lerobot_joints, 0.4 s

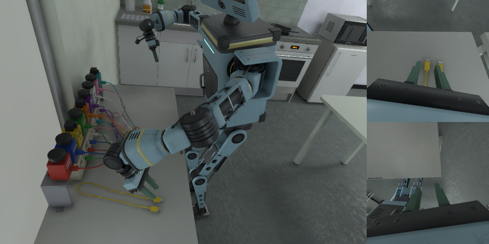R joints 125 81 -122 111 -67 89 -153, 311 -399 206, -32 28 -90, -6 -96 -28, 34. L joints 93 47 -117 67 -82 97 -1, 385 464 53, -63 22 -75, 34 94 -1, 34. Torso joints 495. Base. Camera 456 965 798, -22 -76 -62, -98 17 13
{"right_j1.pos": 125.4, "right_j2.pos": 81.2, "right_j3.pos": -122.4, "right_j4.pos": 111.0, "right_j5.pos": -66.9, "right_j6.pos": 88.6, "right_j7.pos": -152.8, "right_grip.pos": 31, "left_j1.pos": 92.6, "left_j2.pos": 46.6, "left_j3.pos": -117.0, "left_j4.pos": 66.6, "left_j5.pos": -82.2, "left_j6.pos": 97.1, "left_j7.pos": -1.1, "left_grip.pos": 31, "t1.pos": 495.3, "forward.pos": 0.0, "left.pos": 0.0, "turn_left.pos": 0.0}

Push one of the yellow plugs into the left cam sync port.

{"right_j1.pos": 125.4, "right_j2.pos": 81.2, "right_j3.pos": -122.4, "right_j4.pos": 111.0, "right_j5.pos": -66.9, "right_j6.pos": 88.6, "right_j7.pos": -152.8, "right_grip.pos": 31, "left_j1.pos": 88.5, "left_j2.pos": 44.6, "left_j3.pos": -116.5, "left_j4.pos": 60.0, "left_j5.pos": -80.3, "left_j6.pos": 96.0, "left_j7.pos": -0.5, "left_grip.pos": 23, "t1.pos": 495.3, "forward.pos": 0.1, "left.pos": 0.0, "turn_left.pos": 0.0}
